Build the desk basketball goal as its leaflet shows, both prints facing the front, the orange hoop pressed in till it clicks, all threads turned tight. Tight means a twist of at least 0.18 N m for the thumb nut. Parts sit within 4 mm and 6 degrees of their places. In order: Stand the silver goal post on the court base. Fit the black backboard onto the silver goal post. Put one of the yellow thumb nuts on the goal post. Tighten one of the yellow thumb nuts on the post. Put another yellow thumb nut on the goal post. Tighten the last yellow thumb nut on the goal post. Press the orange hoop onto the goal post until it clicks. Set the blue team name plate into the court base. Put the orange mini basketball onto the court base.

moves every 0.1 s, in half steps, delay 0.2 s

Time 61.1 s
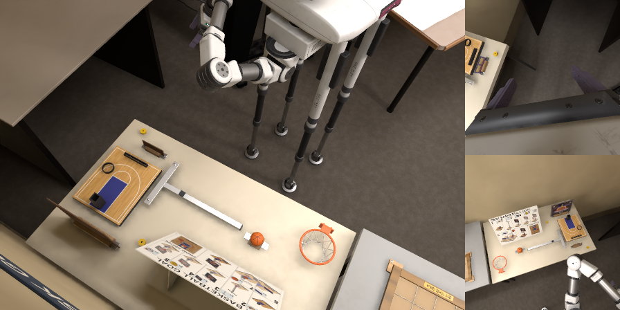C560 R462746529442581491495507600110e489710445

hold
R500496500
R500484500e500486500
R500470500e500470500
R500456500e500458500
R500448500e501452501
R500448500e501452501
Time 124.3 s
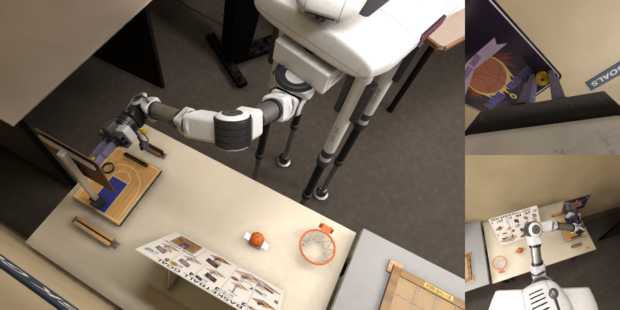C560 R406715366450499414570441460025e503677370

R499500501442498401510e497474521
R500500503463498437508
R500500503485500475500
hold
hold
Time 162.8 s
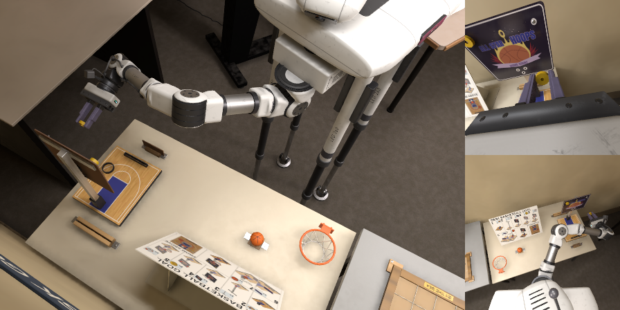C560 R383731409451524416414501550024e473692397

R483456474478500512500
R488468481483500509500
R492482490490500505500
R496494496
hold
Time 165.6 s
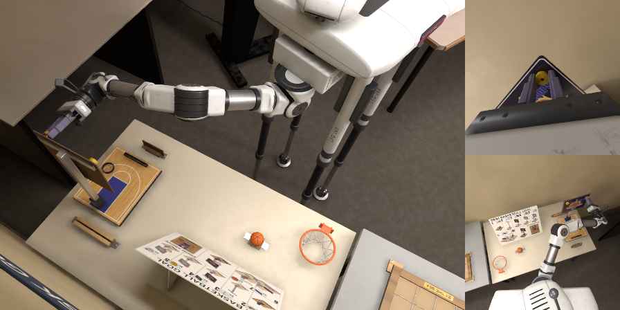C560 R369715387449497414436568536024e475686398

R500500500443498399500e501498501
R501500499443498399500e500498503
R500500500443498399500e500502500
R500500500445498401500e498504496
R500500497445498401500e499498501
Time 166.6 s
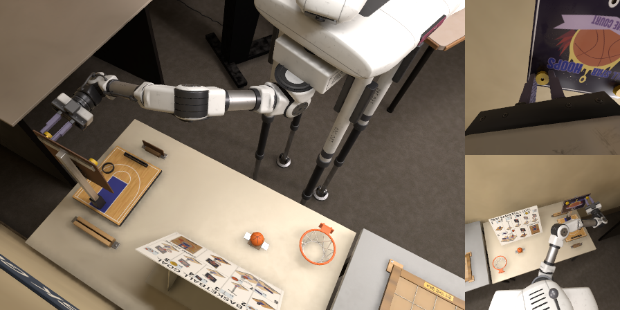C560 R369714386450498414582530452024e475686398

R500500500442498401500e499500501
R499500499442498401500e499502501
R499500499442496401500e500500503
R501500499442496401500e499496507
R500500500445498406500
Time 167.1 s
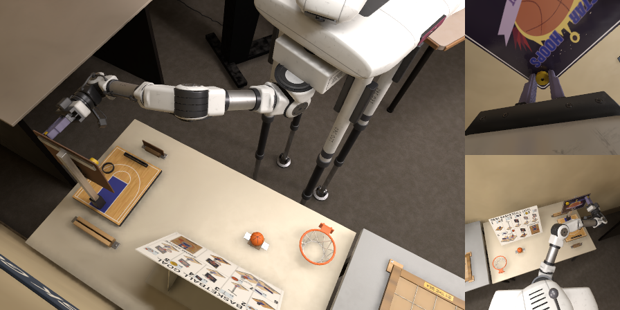C560 R369714386450498414565433464024e475686399

R502500504465498441500
R505500507486498477500
R505500510
R505500510
R505498507
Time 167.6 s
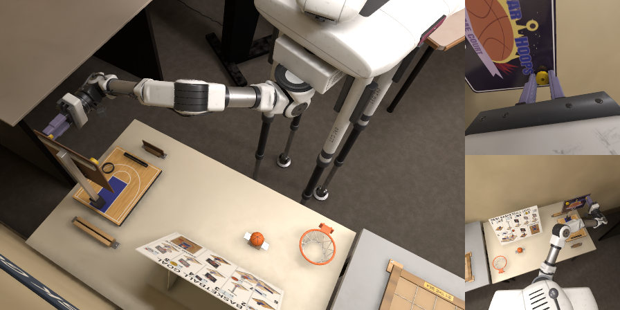C560 R370714387450497413511401497024e475684401

hold
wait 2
R499500501
R497500497500502500510
hold
R499498499500500500500
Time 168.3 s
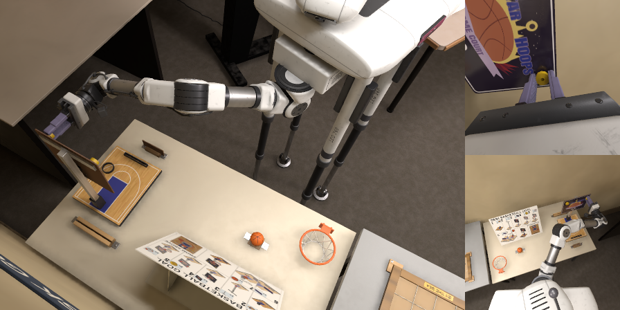C560 R370714387451497413511401498023e475683401

hold
R500500500505500507500
R500500500525502544500
R500500497546502583500
R500502497558502602500e497538468
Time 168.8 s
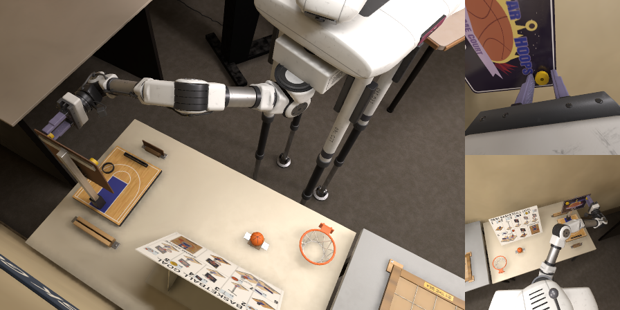C560 R370714387450497413512401496033e475683401

R500502497560502606500
R500502497561502608500
R500500497561502608500e498532479
R501500499561502608500e498516490
R500500500559502608500e500510494
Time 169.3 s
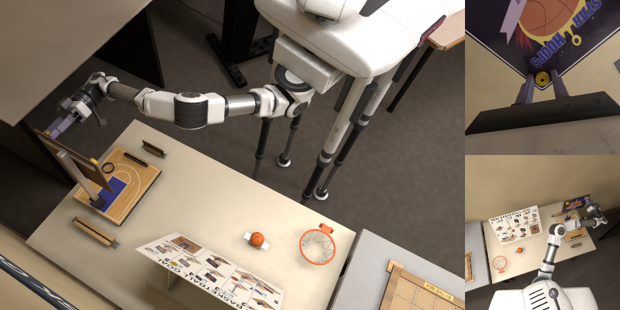C560 R370715387450498413578456456033e475692394

R500500500559502608500e499504499
R499500499561502608500e500498500
R500498500561502608500e501500499
R500498500561502608500e500504497
R500502500561502608500e500502497
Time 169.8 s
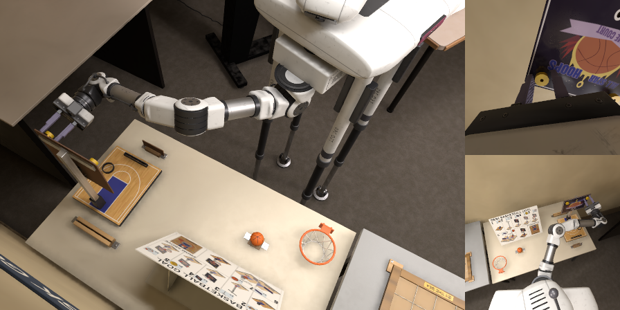C560 R370715387450498413567562459033e475694393

R499500499560502609500e500498500
R500500500559502608500e501496501
R499500501560502606500e501498501
R499500501561502608500e501502499
R499500499561502608500e500504497
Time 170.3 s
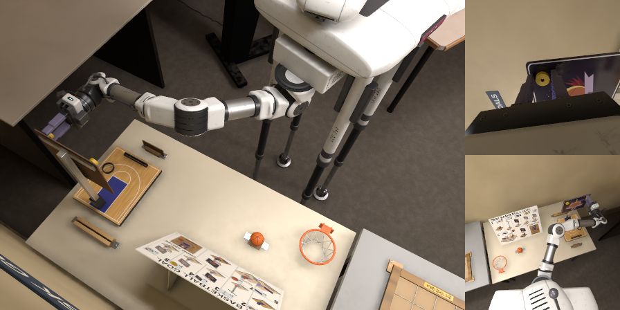C560 R369714386450497414480598509033e475695392

R500500497560502609500e501500499
R500500500560502609500e500502500
R500500500561502608500e499500501
R500500500560502606500e500496503
R500500500560502606500e499496504
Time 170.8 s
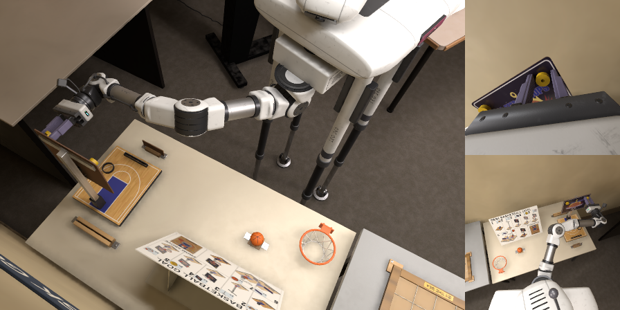C560 R369714386449497414416523549033e475695392

R500500500557502601467e499506499
R500500500537502566500
hold
hold
hold
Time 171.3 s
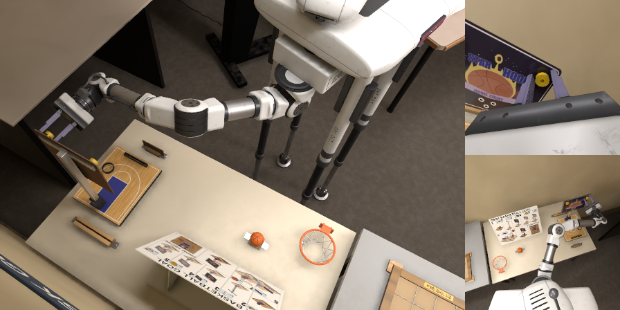C560 R369714387450497414438432539033e475696392

hold
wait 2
R500500500477498457500
R500500500451498414500
R499500501440498394500
R500500503439498392500e503456530
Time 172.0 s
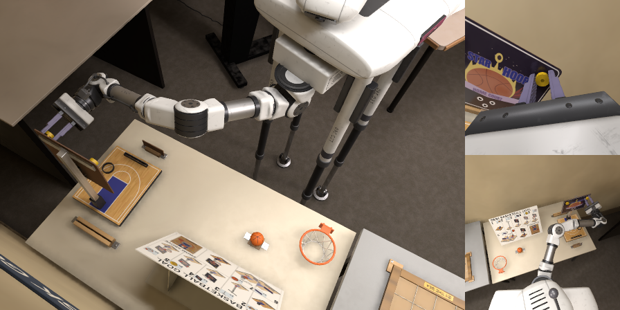C560 R369714386450497414432440542024e475695392

R500500503439498392500
R501498501439498392500e501478517
R500500500440498394500e500498503
R500500500440496394500e499506499
R501500501439496392500e497500503
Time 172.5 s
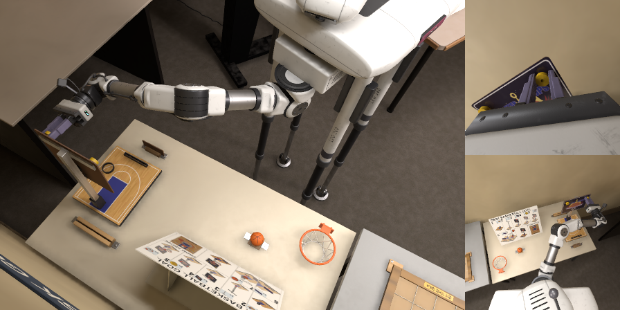C560 R369715386449497414423546544024e475686399

R501500501439498392500e500496503
R500500500439498392500e500500500
R500500500439498392500e499506499
R501500501439498392500e499500501
R501500501439498392500e500498503
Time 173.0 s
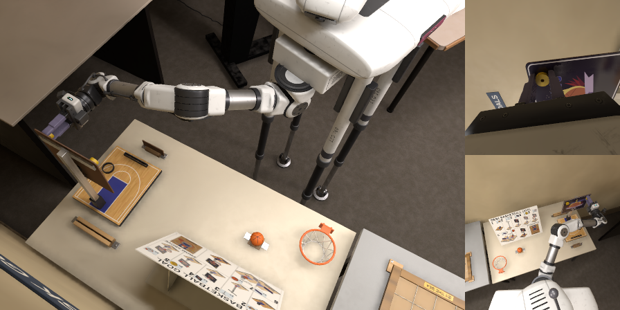C560 R369715386449498414500600497024e475686399

R501500501439498392500e499500501
R500500500439498392500e499504499
R500500500439496392500e497502503
R501500501439496392500e497502503
R500500503439498392500e499502501
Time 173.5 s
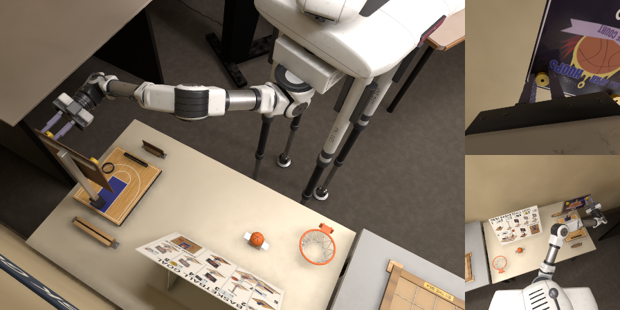C560 R369715386450498414578542453024e475686398

R501498501439498392500e499498504
R501498501439496392500e499500504
R501498501439496392500e499502501
R500498503439498392500e497500503
R500498503442498401510e499498504
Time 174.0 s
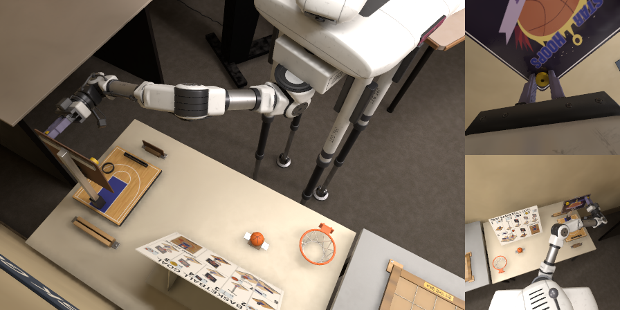C560 R369715386450498413568436463024e475686399

R500498503462498435509
hold
hold
R501500499503500508500
R500502497525502544500
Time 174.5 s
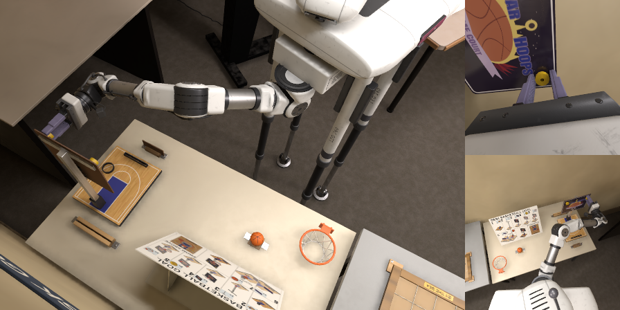C560 R369714387450497413510401497034e475685400

R500502497546502583500
R500502497558502602500
R500500497561502608500e499542469
R501500499561502608500e499536475
R501500499561502608500e499520486
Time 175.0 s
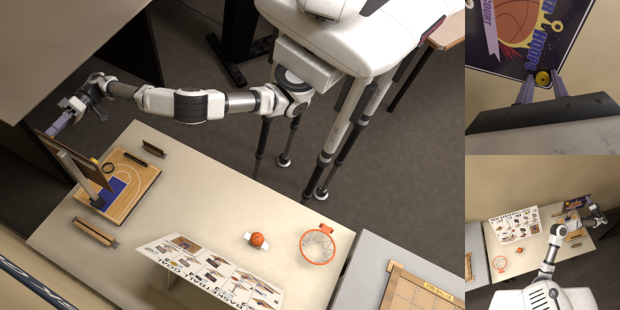C560 R369714386450497413555421471033e475689396

R499500501559502608500e503508494
R500500500559502608500e501502499
R500500500561502608500e500498500
R500500500561502608500e501498499
R500500500561502608500e500502497
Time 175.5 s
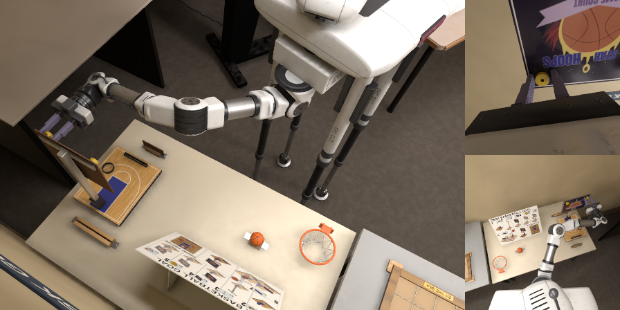C560 R369715386450497413584521451033e474695393

R500500500561502608500e501504496
R500500500560502609500e501500499
R500500500559502608500e501496501
R500500500559502608500e501500499
R500500500561502608500e500504497
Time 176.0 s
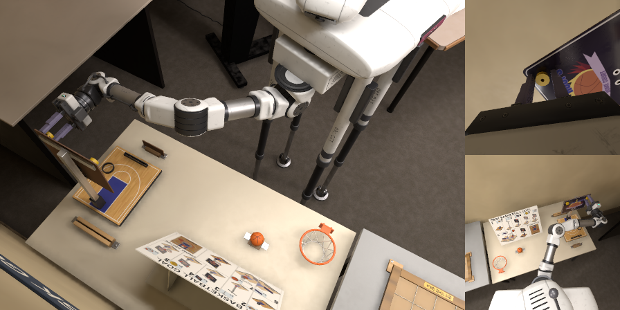C560 R369714386450498414519597487033e475695392

R500500500561502608500e501500499
R500500500561502608500e500500500
R500500500560502609500e500500500
R500500500560502609500e500496503
R500500500560502606500e500496503
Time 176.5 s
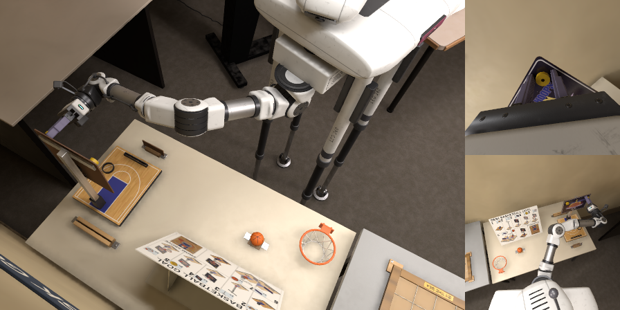C560 R369714386450498414432563538033e475695392

R500500500560502606500e500498503
R500500500560502609500e500506497
R500500500556502602467
R500500500537502563500
R500502497515500525500
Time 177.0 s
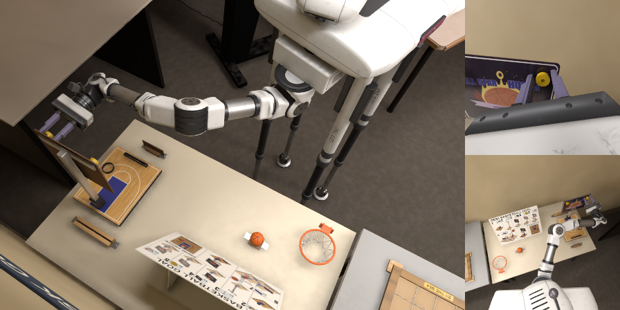C560 R369714387450497414422458547033e475695392

hold
hold
hold
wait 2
R500500503475500456500e502458521
R500500503449498413500
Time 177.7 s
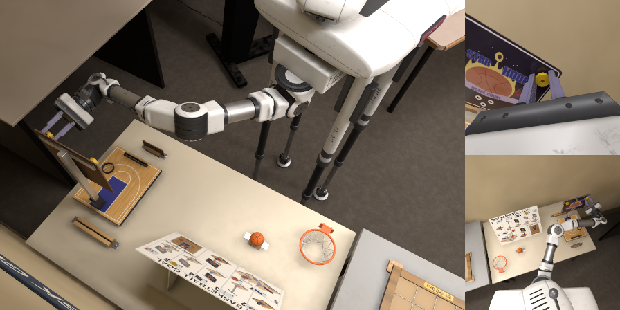C560 R369714386450497414439430538025e474698391

R501500501440498394500
R500500503439498392500
R500500503439498392500
R500500503439498392500e501480517
R501500501439496392500e500496506
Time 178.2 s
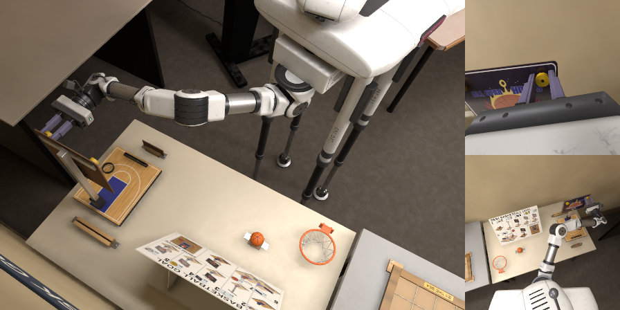C560 R369714386449497414414502551025e475688397

R501500501439496392500e499504499
R501500501439496392500e499502501
R501500501439498392500e499500501
R501500501439498392500e499500501
R501500501439496392500e499502501
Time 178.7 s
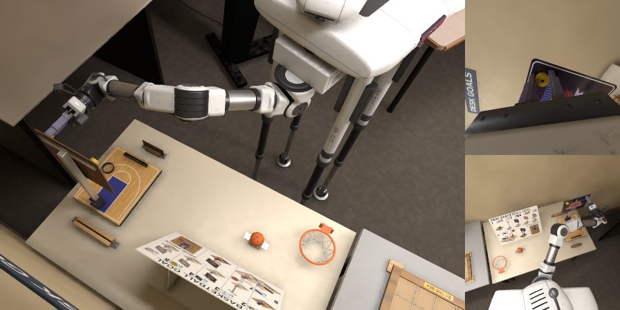C560 R369714386449498414463591519025e475686398

R501500501439496392500e499502501
R501500501439498392500e499500501
R500498503439498392500e499500501
R500498503439498392500e497504500
R500498503439498392500e499502501
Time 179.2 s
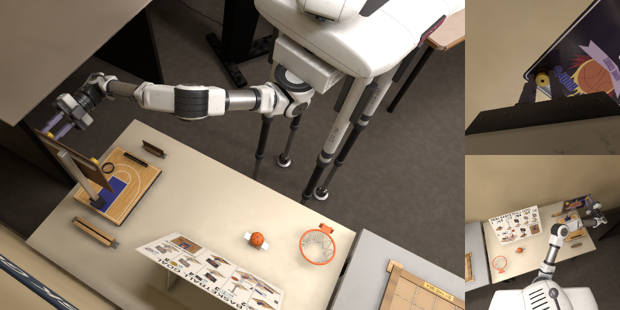C560 R369715386450498414554577466025e475686399

R501498501439496392500e499502501
R501498501439496392500e497502503
R500498503439496392500e499504501
R500498503439498392500e499500504
R500498503439498392500e500496506
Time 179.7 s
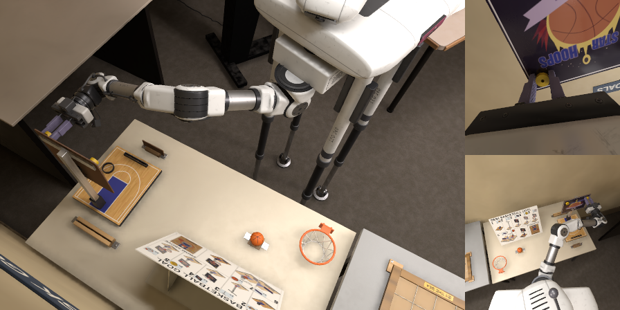C560 R369715386450498413584476452025e475686398

R500498503437498394500e499498504
R500498503442498401510
R500498503463498437508e499492510
R502498504485498475500
hold
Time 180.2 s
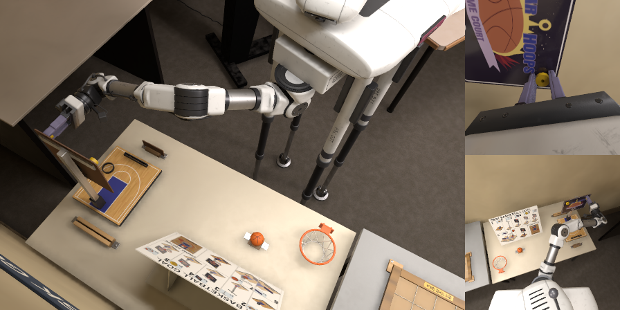C560 R369715386450498414521403490025e475685400

R500500497503500508500
R500500497525500544500
R501500499546502583500
R501500499558502602500
R500502497560502606500e499540469
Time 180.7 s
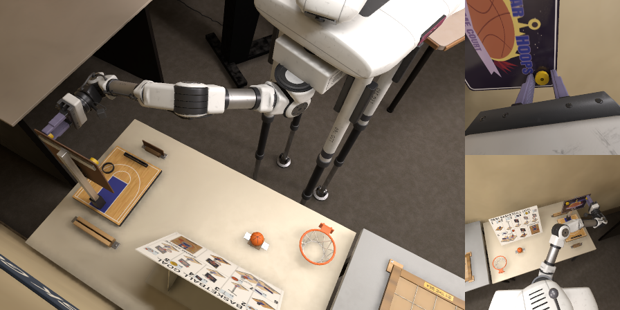C560 R369714387450497413522403490033e475686400

R500500497561502608500
R500502497560502609500e499526483
R500500500560502609500e500510494
R499500501560502606500e500500500
R500500500560502606500e501504496
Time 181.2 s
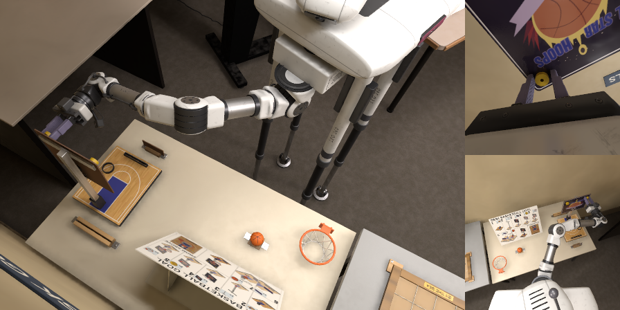C560 R369715386450498413585477452033e475694393

R500500500561502608500e501504496
R500500500561502608500e501500499
R500498500560502609500e501494501
R500498500560502609500e501500499
R500500500561502608500e501504496
